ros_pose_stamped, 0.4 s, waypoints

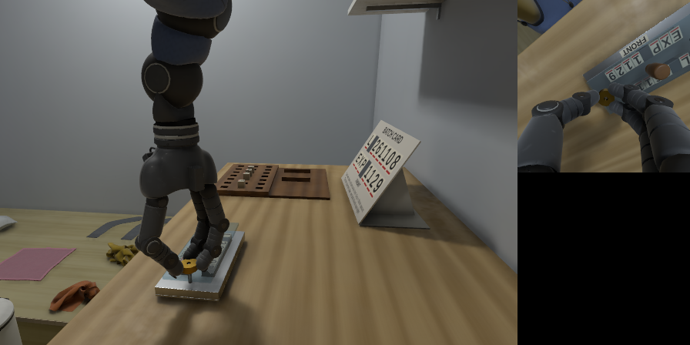R 116 -653 861, 0 1 -100, 82 -57 0, 13, tips 0 -18 176, 15 16 177, -15 19 178. Base. Camera -299 -848 1122, 94 18 -27, 19 -98 -1
pose: {position: {x: 0.1162, y: -0.6525, z: 0.8615}, orientation: {x: -0.886, y: -0.463, z: -0.004, w: 0.005}}
gripper: {position: 0.0132}
thumb: {thumb_x: 0.0000, thumb_y: -0.0180, thumb_z: 0.1758}
index: {index_x: 0.0152, index_y: 0.0160, index_z: 0.1771}
middle: {middle_x: -0.0152, middle_y: 0.0195, middle_z: 0.1778}
base: {forward: 0.0000, left: 0.0000, turn_left: 0.000}

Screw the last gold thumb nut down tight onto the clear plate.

pose: {position: {x: 0.1173, y: -0.6523, z: 0.8619}, orientation: {x: -0.949, y: -0.315, z: -0.002, w: 0.004}}
gripper: {position: 0.0000}
thumb: {thumb_x: 0.0000, thumb_y: 0.0004, thumb_z: 0.1675}
index: {index_x: 0.0152, index_y: 0.0048, index_z: 0.1718}
middle: {middle_x: -0.0152, middle_y: 0.0025, middle_z: 0.1710}
